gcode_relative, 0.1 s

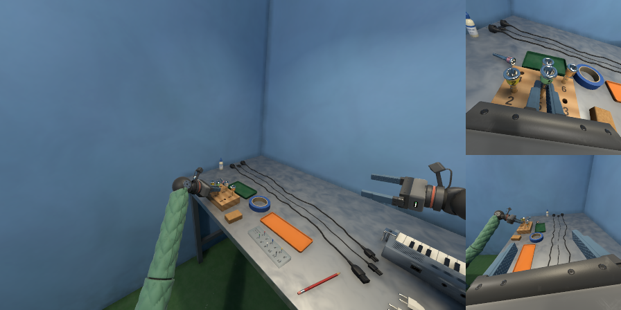R 650 -463 276, 74 65 -16, 67 -73 13, 110. L 942 85 79, 58 -69 -43, -77 -64 0, 13. Camera 153 -5 573, 93 1 -36, 0 -100 0

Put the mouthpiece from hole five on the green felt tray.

T2 G91 G1 X-0.1 Y-0.5 Z16.1 A0.3 B0.1 C-0.2 S10.2
